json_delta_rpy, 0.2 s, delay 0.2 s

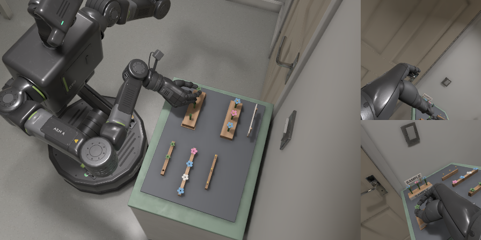R 474 169 89, 43 72 -55, 87 -49 3, 2, tips 15 33 124, 16 57 125, 6 43 72, -10 40 64, -21 39 58. L 285 397 291, 69 -72 -9, -72 -67 -21, 96, tips 15 12 123, 21 -106 124, 4 -106 125, -13 -107 122, -28 -104 102. Base. Camera 745 -391 1240, -21 35 -92, 85 53 1

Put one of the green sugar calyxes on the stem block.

{"right": {"position": {"x": 0.0, "y": -0.1, "z": -1.6}, "grip": 0.00}}
